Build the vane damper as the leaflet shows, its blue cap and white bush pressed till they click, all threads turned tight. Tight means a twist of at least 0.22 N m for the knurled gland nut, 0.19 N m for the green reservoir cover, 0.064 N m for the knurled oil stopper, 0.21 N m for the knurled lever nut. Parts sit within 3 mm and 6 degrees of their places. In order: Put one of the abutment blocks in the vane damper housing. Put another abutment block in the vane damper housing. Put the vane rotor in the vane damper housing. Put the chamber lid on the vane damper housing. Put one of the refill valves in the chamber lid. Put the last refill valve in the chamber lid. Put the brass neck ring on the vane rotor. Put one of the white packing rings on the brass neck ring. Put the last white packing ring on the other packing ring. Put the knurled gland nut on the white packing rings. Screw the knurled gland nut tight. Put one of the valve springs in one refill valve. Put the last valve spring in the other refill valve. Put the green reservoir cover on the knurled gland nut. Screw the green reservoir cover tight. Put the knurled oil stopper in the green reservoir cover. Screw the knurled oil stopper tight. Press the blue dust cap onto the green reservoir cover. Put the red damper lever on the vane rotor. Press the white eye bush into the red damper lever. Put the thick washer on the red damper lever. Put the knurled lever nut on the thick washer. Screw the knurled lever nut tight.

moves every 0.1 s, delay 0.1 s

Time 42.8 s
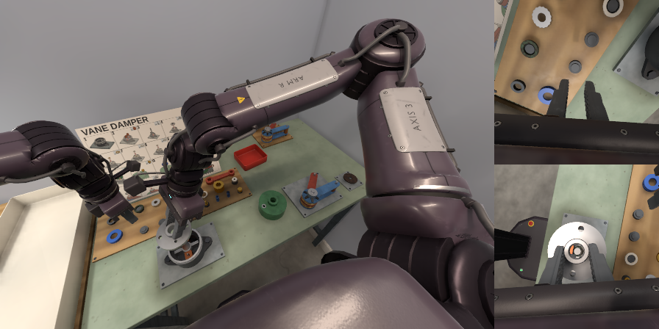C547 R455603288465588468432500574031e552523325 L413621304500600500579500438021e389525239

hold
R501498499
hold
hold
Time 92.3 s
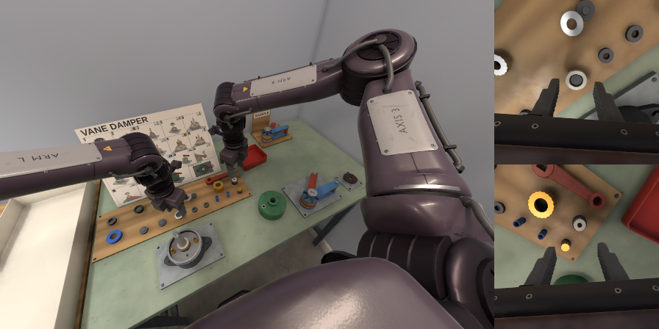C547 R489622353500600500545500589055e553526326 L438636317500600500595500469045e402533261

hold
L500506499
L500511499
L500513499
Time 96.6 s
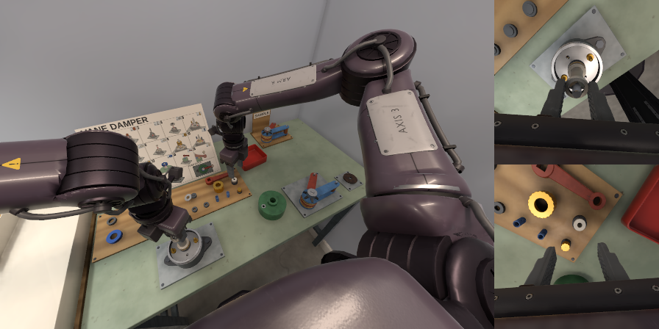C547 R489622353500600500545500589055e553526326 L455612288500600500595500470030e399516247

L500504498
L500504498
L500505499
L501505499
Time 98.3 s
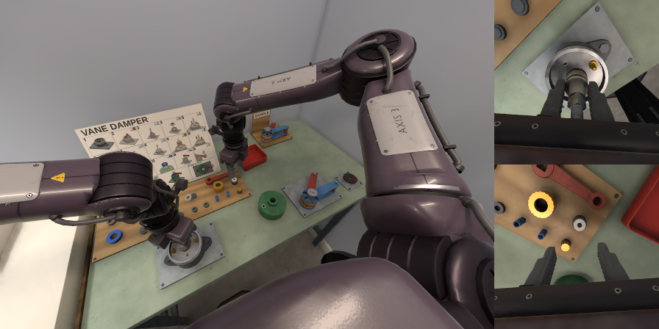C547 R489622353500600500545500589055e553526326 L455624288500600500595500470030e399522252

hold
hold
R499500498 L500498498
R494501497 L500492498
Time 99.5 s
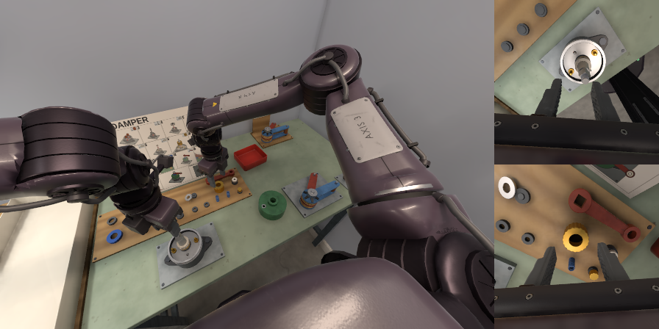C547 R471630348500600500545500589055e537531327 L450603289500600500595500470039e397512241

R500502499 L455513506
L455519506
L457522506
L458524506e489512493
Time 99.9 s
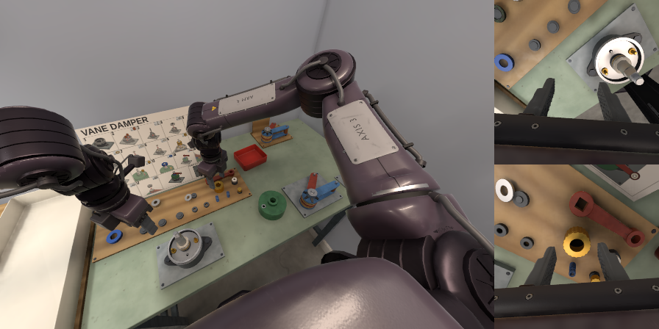C547 R470632348500600500545500589055e536532327 L431608292500600499595500470057e390517233

L458524507e491511495
L457523507e492513497
L458523506
L458524506501500500500e490521499
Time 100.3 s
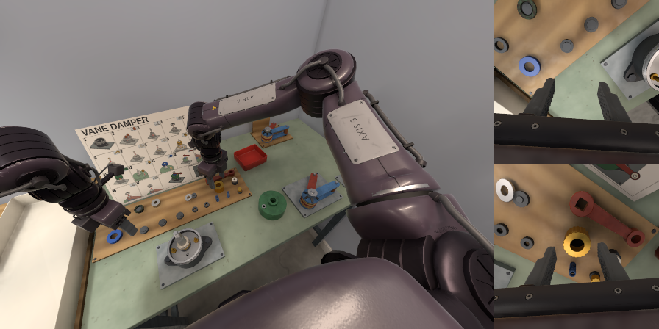C547 R470632348500600500545500589055e536532327 L412619295500600499595500469057e386523230

L459523507e490523501
L465523505e492524503
L475523504e495521506
L487520502e497516506
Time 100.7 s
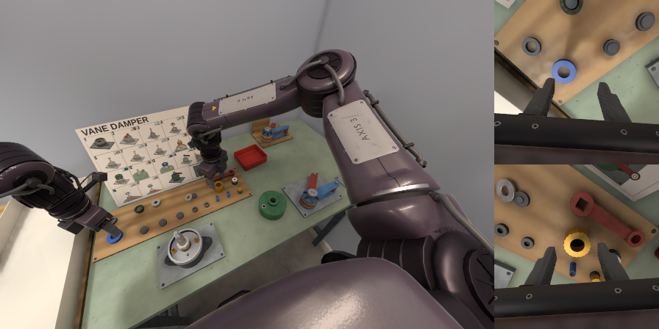C547 R470632348500600500545500589055e536532327 L394630297501600500595499469057e382532229

L496514501e498512505
L500507499
hold
hold
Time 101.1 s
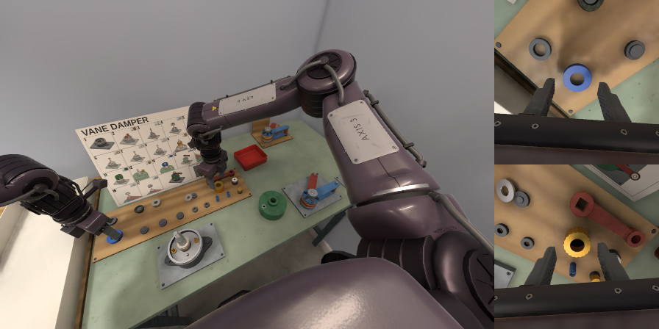C547 R470632348500600500545500589055e536532327 L390637298500600500595500469057e380538230

hold
hold
R502499500 L502499500
R503499500 L503499500
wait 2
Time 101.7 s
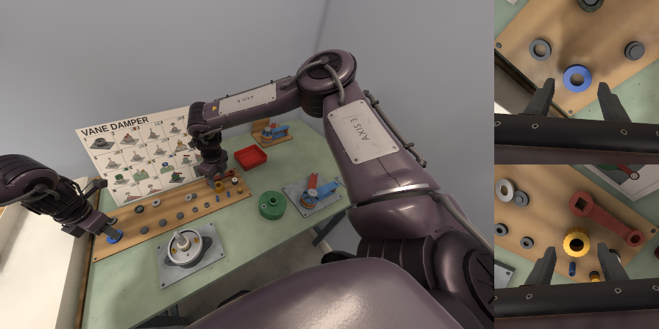C547 R471632348500600500545500589055e537532327 L390637298500600500595500470057e380537230

hold
R501503499
R501507499
R501512499
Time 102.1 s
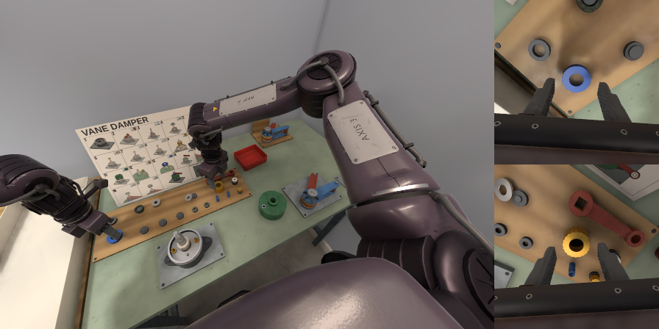C547 R471633348500600500545500589055e537533327 L390637298500600500595500469057e380537230

R501515499
R501513500
R501509499500500501500
R502504499
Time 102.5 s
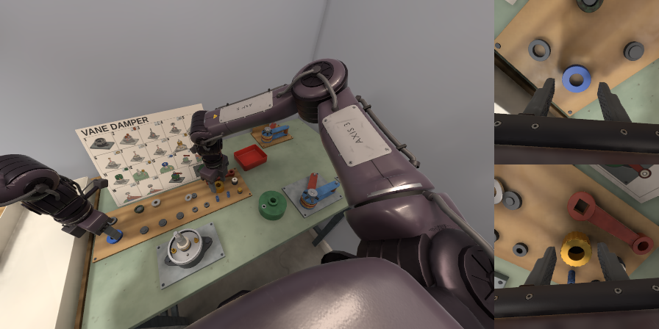C547 R471639348500600500545500589055e535536328 L390637298500600500595500469057e380538230

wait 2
R501499499500500500460
R501499499500500500460
R501499499500500500460
hold
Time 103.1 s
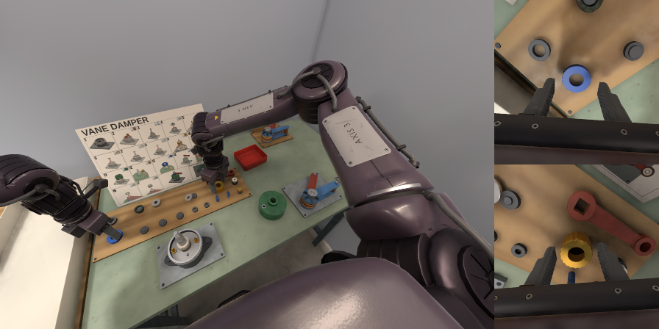C547 R471640348500600500545500589055e536537328 L390637298500600500595500469057e380537230

hold
R501500500500500500460
R501500500500500500490
R501500499500500500490
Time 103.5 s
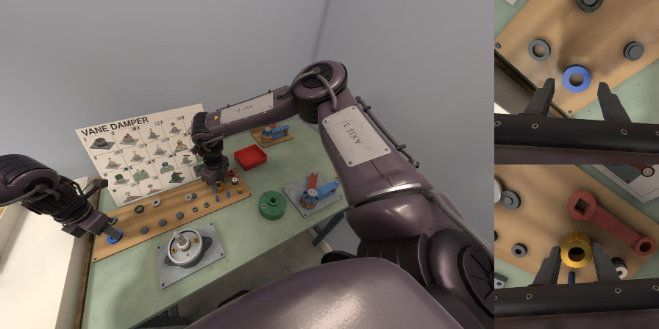C547 R471640348500600500545500589041e536537328 L390637298500600500595500469057e380538230

R501500499501500500490
hold
R501498499
R501492500e497495498
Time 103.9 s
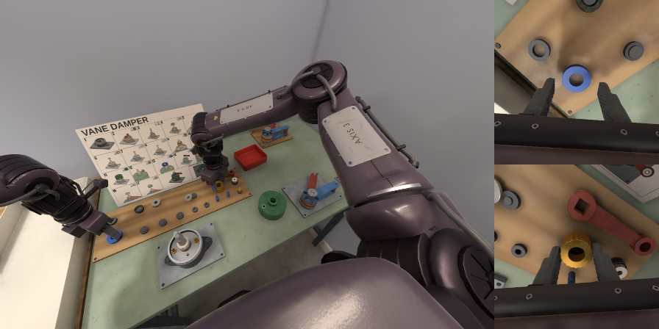C547 R471640348500600500545500589041e535537328 L390637298500600500595500469057e380538230

R501484499e499490497
R500474493
R498466487500499500500
R495466476499497500500
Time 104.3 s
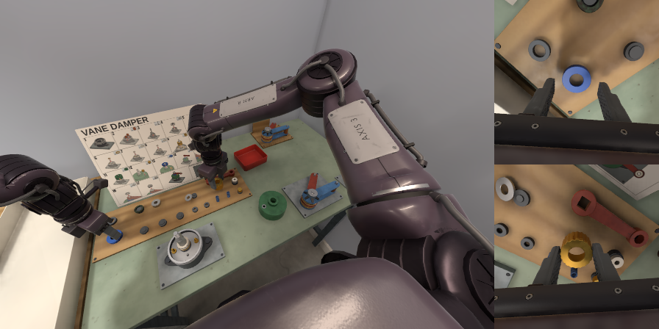C547 R470632346500600501545500589041e537532327 L390637298500600500595500469057e380537230

R492470466499496500500
R491472461500496500500
R490472459500496500500
R490472459500496500500
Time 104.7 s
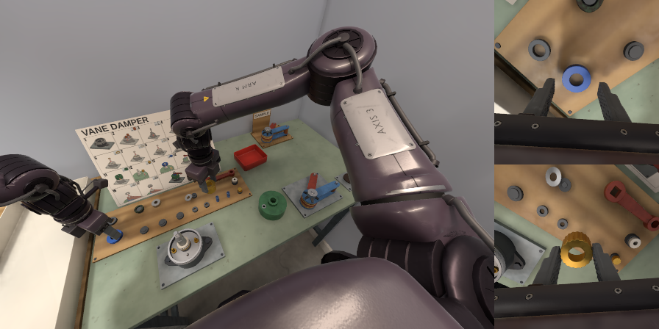C547 R466618332500600500540500592041e538525325 L390637298500600500595500469057e380537230

R490473459500496500500
R491473459499496500500e490483488
R491473458499496500500e488475482
R490475457500495500500e487478482
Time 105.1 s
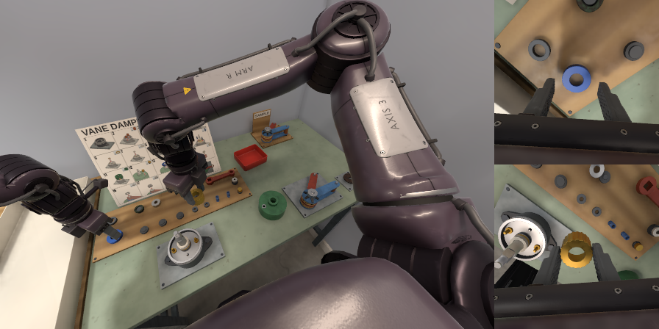C547 R462606313500600500534500594041e535517320 L390637298500600500595500469057e380537230

R490480456500495500500e485487486
R490489458499496500500e483494490
R491497462499497500500
R494507472500498500500
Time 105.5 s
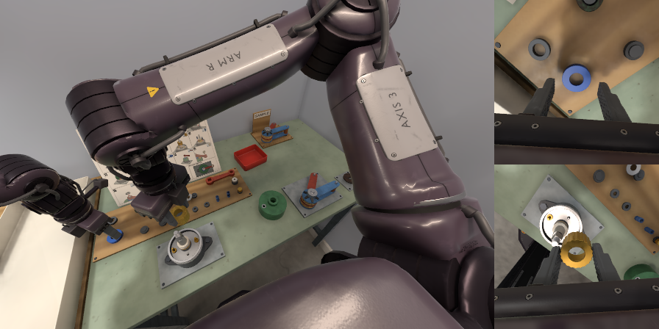C547 R457600295500600500528500596041e529510314 L390637298500600500595500469057e380538231

R497515483
R500520492500499501500
R501521498
R501518500
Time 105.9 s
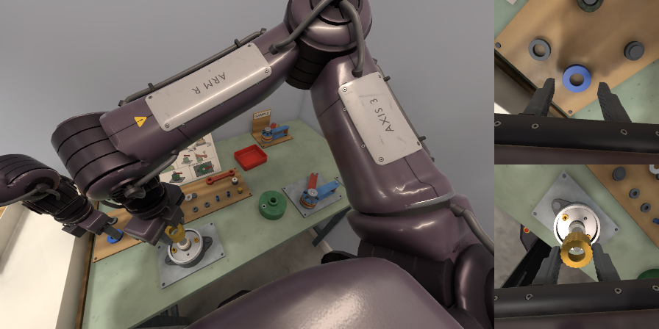C547 R455607288500600500526500597041e523513313 L390637298500600500595500470057e381538231

R501514500
R502507499500500500500
hold
hold
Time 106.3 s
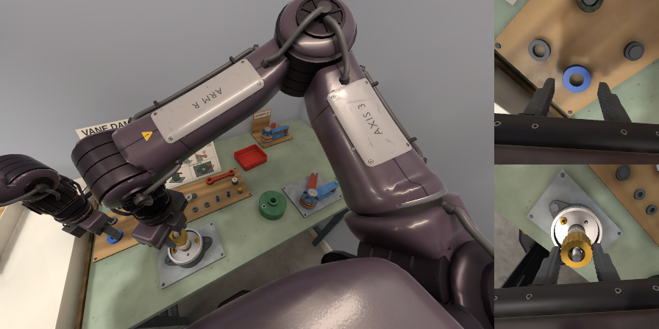C547 R455612288500600500526500597041e521516315 L390637298500600500595500469057e380538231

hold
hold
R501501500
R501502500
R502503499
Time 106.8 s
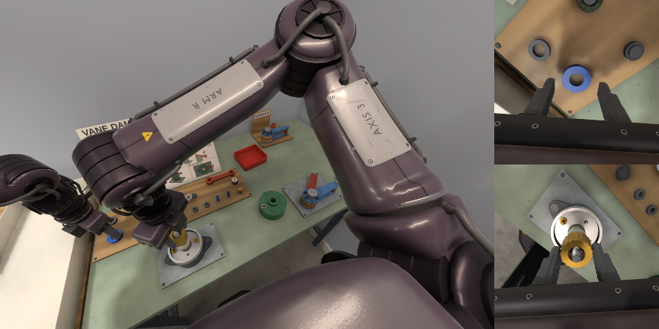C547 R455613289500600500526500597041e521516315 L390637298500600500595500469057e380538231

R502504499
R502505499
R501504500
R501504500
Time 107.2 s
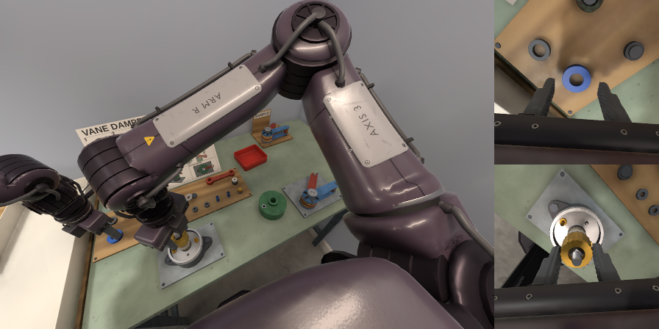C547 R455615288500600500526500597041e520518315 L390637298500600500595500469057e380538231

R502505499
R502505499
R501504499
R501504500
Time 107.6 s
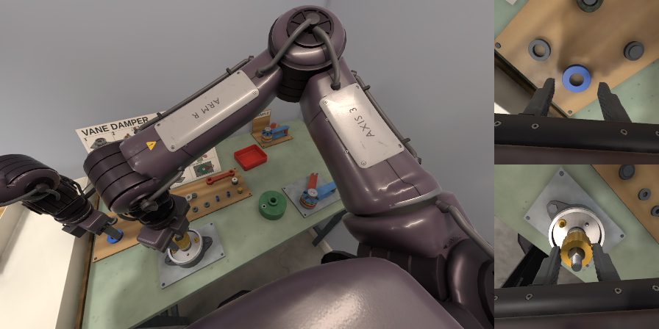C547 R455617288500600500526500597041e520519315 L390637298500600500595500469057e380538231

R501504500
R501504499
R502504499
R502504499
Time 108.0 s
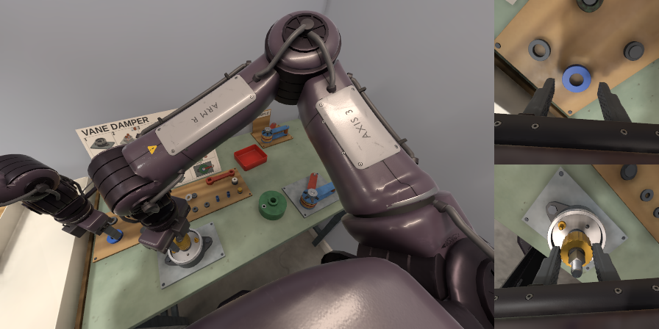C547 R455620288499600500526500597041e519520316 L390637298500600500595500469057e380538231

R502505500
R501505500
R501504499
R501504499
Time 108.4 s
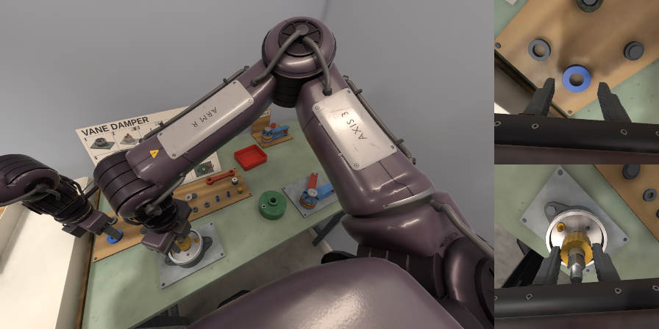C547 R455622288500600500526500597041e518521316 L390637298500600500595500469057e380538231

R502504499
R502504500
R502504500
hold
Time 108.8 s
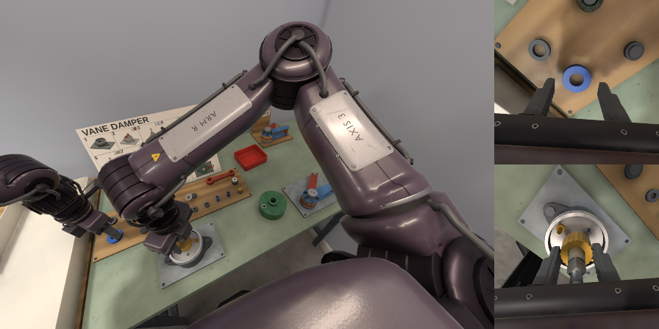C547 R455624289499600500526500597041e517523317 L390637298500600500595500469057e380538231

R501499499
hold
hold
hold
hold
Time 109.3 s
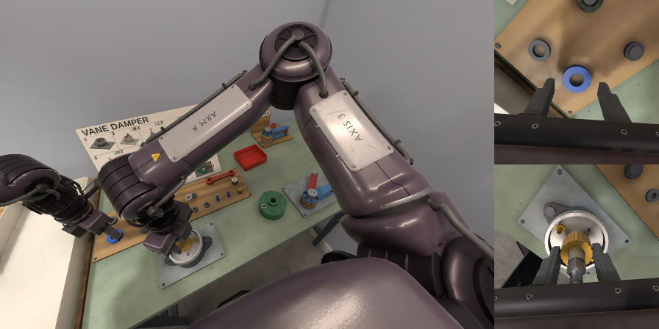C547 R455624288499600500526500597041e517523317 L390637298500600500595500469057e380538231

hold
R502499499500512500500
R502499499500526500500
R501499500500540500500
R501499500500551500500
